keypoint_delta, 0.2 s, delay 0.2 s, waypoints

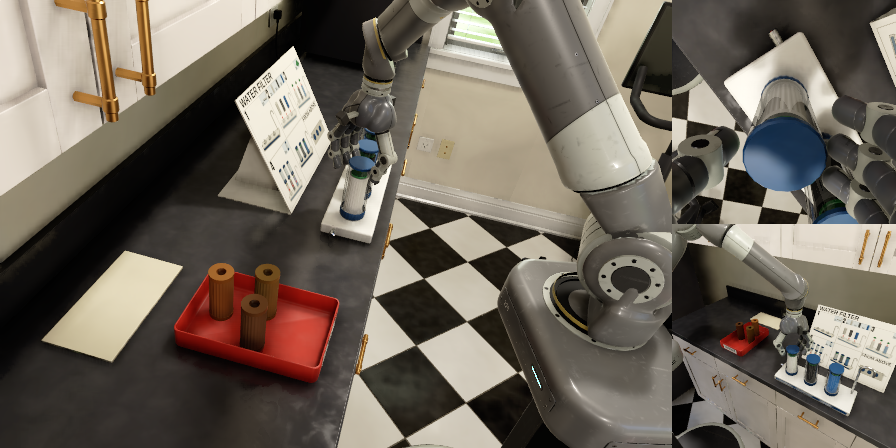R 135 557 965, 0 100 0, -68 0 74, 66, tips 0 -46 176, 30 43 178, 0 43 178, -30 43 178. Camera 1640, 8 60 79, 99 -14 0

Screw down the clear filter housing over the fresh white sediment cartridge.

R501500500523500564476500435t500500500i500500500m500500500r500501500
